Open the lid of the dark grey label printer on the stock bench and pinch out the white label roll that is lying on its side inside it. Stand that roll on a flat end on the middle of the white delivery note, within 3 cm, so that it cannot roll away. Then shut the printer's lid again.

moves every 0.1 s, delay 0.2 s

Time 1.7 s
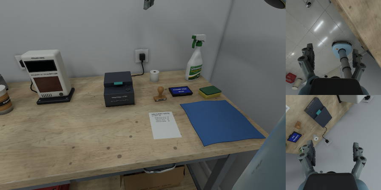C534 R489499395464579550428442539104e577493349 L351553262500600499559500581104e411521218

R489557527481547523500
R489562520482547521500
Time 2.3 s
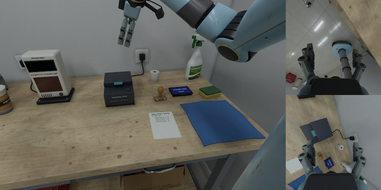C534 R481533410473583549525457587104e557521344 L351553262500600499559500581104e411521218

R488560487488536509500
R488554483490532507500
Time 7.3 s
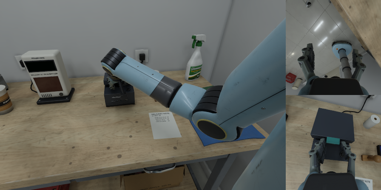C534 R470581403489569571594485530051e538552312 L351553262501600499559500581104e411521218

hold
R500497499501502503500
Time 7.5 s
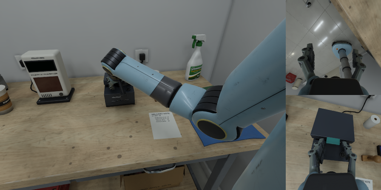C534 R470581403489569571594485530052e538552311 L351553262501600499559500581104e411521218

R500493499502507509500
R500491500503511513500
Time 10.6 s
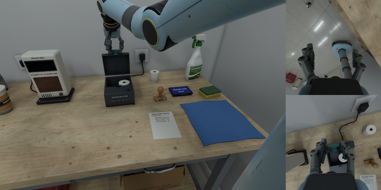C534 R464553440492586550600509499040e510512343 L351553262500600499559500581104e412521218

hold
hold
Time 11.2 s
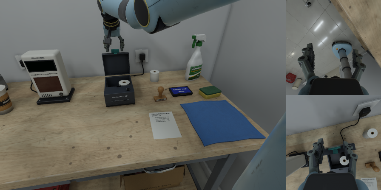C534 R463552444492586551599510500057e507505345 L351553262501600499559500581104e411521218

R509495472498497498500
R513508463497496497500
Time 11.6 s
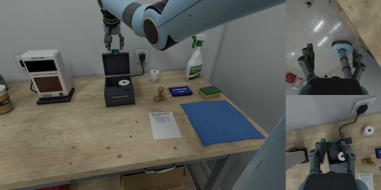C534 R465550436492587549600508502045e511514343 L351553262501600499559500581104e411521218

R509545475496494496500
R508548481496495497500
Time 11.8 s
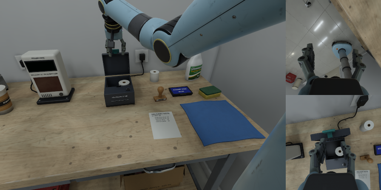C534 R467555429492588548600505506045e517523340 L351553262501600499559500581104e411521218

R507547485497496497500
R506543487498496498500
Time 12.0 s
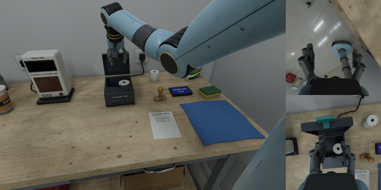C534 R468565424493589545599503510045e521528337 L351553262501600499559500581104e411521218

R504533490498497498500
R503522492498498499500
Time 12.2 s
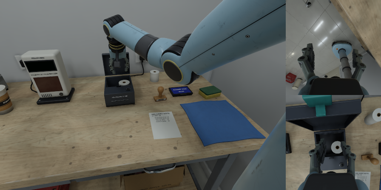C534 R470574422493590543599501513045e523532335 L351553262501600499559500581104e411521218

R502511496
R501503498500499500500
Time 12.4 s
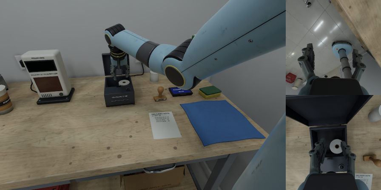C534 R470581420493590542599500515045e523534333 L351553262501600499559500581104e411521218

hold
hold
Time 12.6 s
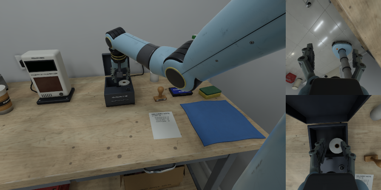C534 R471583419493591542599500515045e524535332 L351553262501600499559500581104e411521218

hold
R501504500
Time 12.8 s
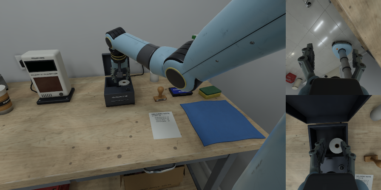C534 R470582419493591542599500516045e524535332 L351553262501600499559500581104e411521218

R501509500
R500510499
R500507499
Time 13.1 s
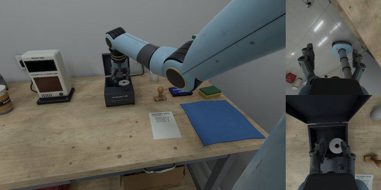C534 R471583419493591542599500516045e524535332 L351553262501600499559500581104e411521218

R499503499
R497502500
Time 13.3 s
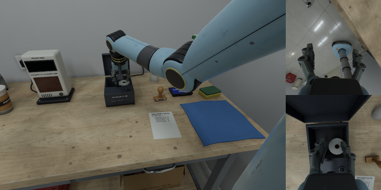C534 R471585419493591542599500516045e524535332 L351553262501600499559500581104e411521218

R493502501
R488502501
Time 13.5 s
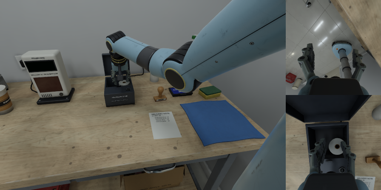C534 R470586420493590542599500516046e523535332 L351553262501600499559500581104e411521218

R484502501
R484502501
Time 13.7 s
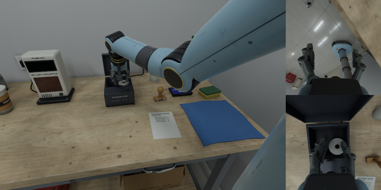C534 R469586420494590542599500516046e522535332 L351553262500600499559500581104e411521218

R486502501
R489502501
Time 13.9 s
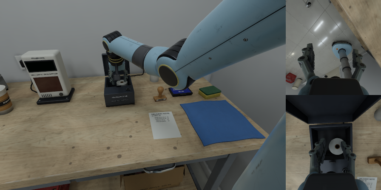C534 R467586420494590542599500516046e519533332 L351553262500600499559500581104e411521218

R494500500
R498498500500500500523
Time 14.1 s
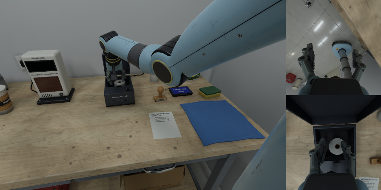C534 R464586421494591542599500515046e516531333 L351553262500600499559500581104e411521218

R504494500
R508489500
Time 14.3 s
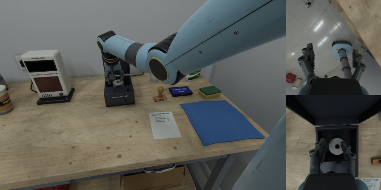C534 R462586421494591542599500515046e514531333 L351553262500600499559500581104e411521218

R510488500
R509490500
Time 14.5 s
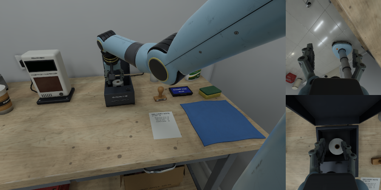C534 R463585421494591542599499515052e515531332 L351553262501600499559500581104e412521218

R506495500
R503498500
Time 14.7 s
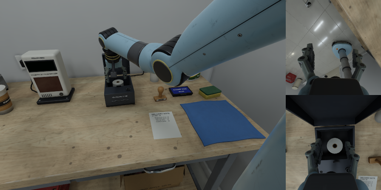C534 R465582421494590542599500515069e517532333 L351553262501600499559500581104e411521218

hold
hold
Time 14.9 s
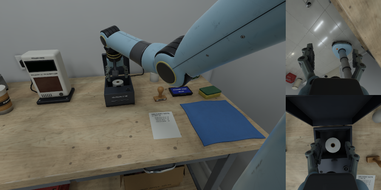C534 R466581421494590542599500516069e519532333 L351553262501600499559500581104e411521218

hold
R500507500
R500516499
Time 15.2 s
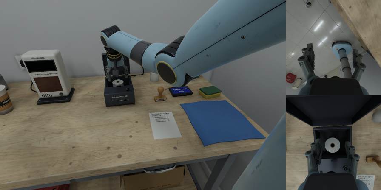C534 R466581421494591542599500516069e519532333 L351553262501600499559500581104e411521218

R499522499
R499522499
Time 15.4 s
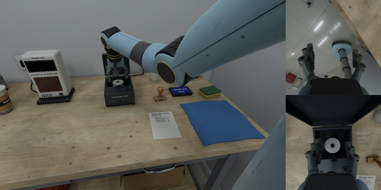C534 R466583421494591542599500515069e519532333 L351553262501600499559500581104e411521218

R499519499
R500515499
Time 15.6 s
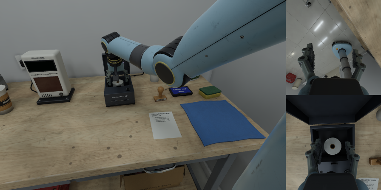C534 R466588421494591542599500515069e518532332 L351553262501600499559500581104e411521218

R500508499
hold
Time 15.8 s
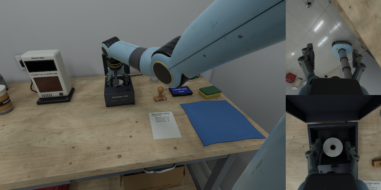C534 R466592421494591542599500515069e517532332 L351553262501600499559500581104e411521218

hold
R501500500500500500460
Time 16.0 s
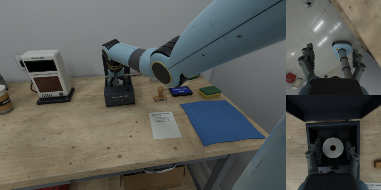C534 R466593421494591542599500515069e516532332 L351553262501600499559500581104e411521218

R501500500500500500460
R500499500500500501460
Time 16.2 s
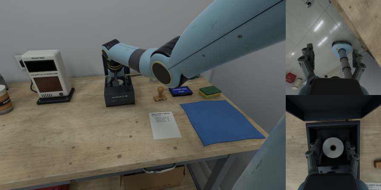C534 R466593421494591542599500515069e516532332 L351553262501600499559500581104e411521218

R500499500500500501460
R500499500500500500490
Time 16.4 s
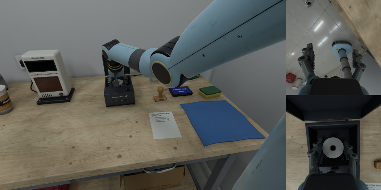C534 R466593421494591542599500515054e516532332 L351553262501600499559500581104e411521218

R501499500500500500490
R500499499500500500490
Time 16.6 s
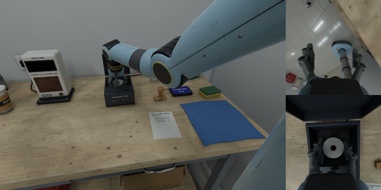C534 R466593421493591542599500515054e516532332 L351553262501600499559500581104e411521218

hold
hold
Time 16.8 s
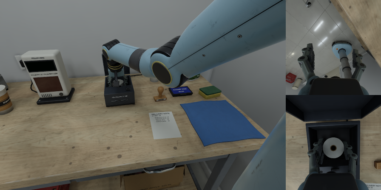C534 R466593421493591542599500515054e516532332 L351553262501600499559500581104e411521218

hold
hold
hold
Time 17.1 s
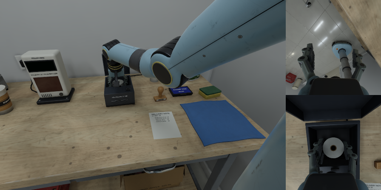C534 R466593421493591542599500515054e516532332 L351553262501600499559500581104e411521218

R501487499
R501474498
R501462498
R501456496
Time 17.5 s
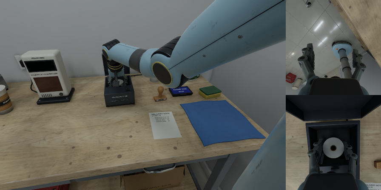C534 R466592420493591542599500515054e517533332 L351553262501600499559500581104e411521218

R503453494
R507455491500501500500
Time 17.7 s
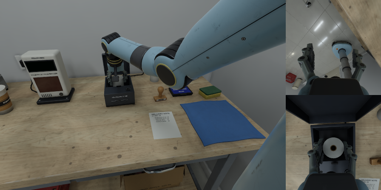C534 R466585420493590542599500516054e519533332 L351553262501600499559500581104e411521218

R518467480500502500500
R530481469500503500500
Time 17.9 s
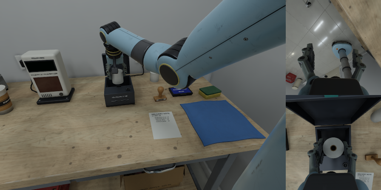C534 R466575419493590542599500516054e521533333 L351553262501600499559500581104e411521218

R538494462499504500500
R541500460499504500500
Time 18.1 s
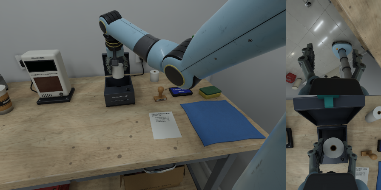C534 R469568415493590542599500515054e525535333 L351553262501600499559500581104e412521218

R541504459499504499500
R541505459499504499500
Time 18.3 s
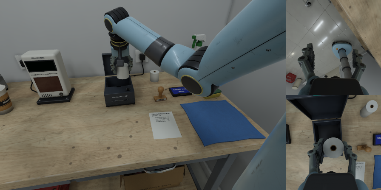C534 R476566407494590543599501513054e536539331 L351553262501600499559500581104e411521218

R541504459499504500500
R541504459499504500500
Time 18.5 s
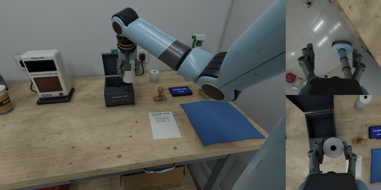C534 R484567399495590543599500510054e547541328 L351553262501600499559500581104e411521218

R541504459500504500500
R541505460500504500500
